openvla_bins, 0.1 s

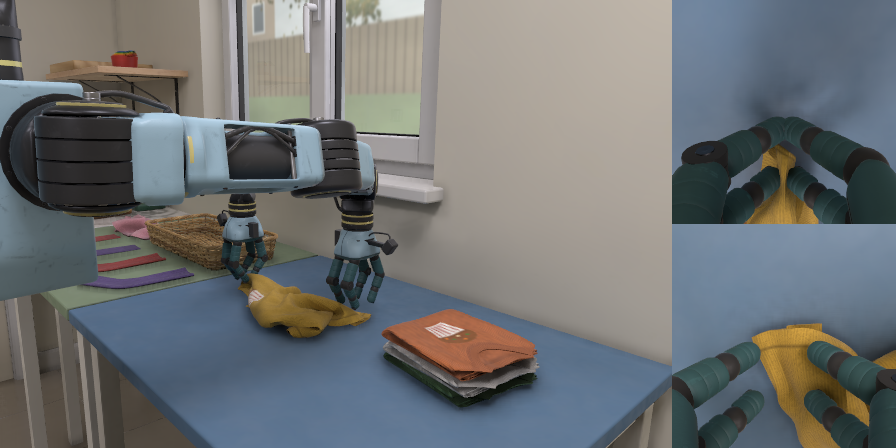R 38 138 1028, -1 98 20, -70 14 -70, 29, tips 18 -22 131, 19 23 131, -19 22 131, -19 -22 131. L -204 112 1195, -1 98 20, 72 -13 68, 0, tips 19 5 131, 19 -4 132, -19 -8 130, -19 9 130. Base. Camera 392, 1 -98 -21

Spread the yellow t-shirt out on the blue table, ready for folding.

127 131 128 128 123 127 66 128 128 128 128 128 128 128 128 128 128 128 128 128 128 128 128 128 128 0 128 128 128 128 128 128 128 128 128 128 128 128 128 128 128
